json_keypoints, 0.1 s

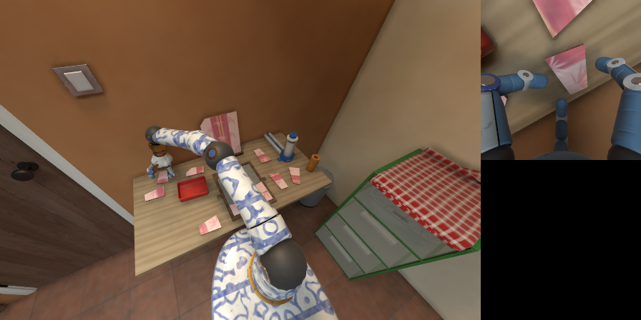R 624 330 835, 2 16 -99, 82 56 10, 61, tips 0 -27 131, 52 30 146, -24 15 133. Base. Camera 16 127 1498, 64 -22 -74, -32 -95 0
{"arm": {"points": [621.8, 311.2, 953.2, 590.5, 307.3, 830.6, 656.7, 352.9, 838.9], "thumb": [0.0, -27.1, 131.2], "index": [51.7, 30.0, 146.3], "middle": [-23.9, 15.2, 132.5]}, "base": [0.0, 0.0, 0.000]}

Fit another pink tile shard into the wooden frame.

{"arm": {"points": [626.7, 313.5, 949.0, 592.2, 308.8, 827.3, 658.4, 354.6, 833.5], "index": [51.5, 29.8, 146.3], "middle": [-23.7, 15.1, 132.4]}, "base": [0.0, -0.1, 0.000]}
